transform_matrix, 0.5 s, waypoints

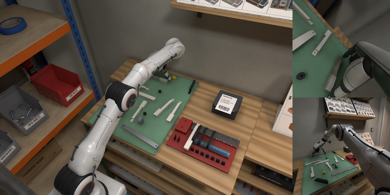R 833 51 924, 25 0 -97, 7 100 2, 99, tips 22 -15 175, 22 148 176, 9 62 105, -14 57 94, -31 55 84. Base. Camera -86 -450 1801, 58 38 -71, 47 -88 -9
matrix: -0.965 0.068 0.252 0.833 0.070 0.998 -0.001 0.051 -0.252 0.017 -0.968 0.924; gripper: 0.099; thumb: 0.022 -0.015 0.175; index: 0.022 0.148 0.176; middle: 0.009 0.062 0.105; ring: -0.014 0.057 0.094; little: -0.031 0.055 0.084
base: 0.000 0.000 0.000

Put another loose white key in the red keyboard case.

matrix: -0.963 0.073 0.261 0.832 0.076 0.997 0.002 0.049 -0.260 0.021 -0.965 0.918; gripper: 0.098; thumb: 0.021 -0.015 0.176; ring: -0.014 0.057 0.093; little: -0.030 0.056 0.084
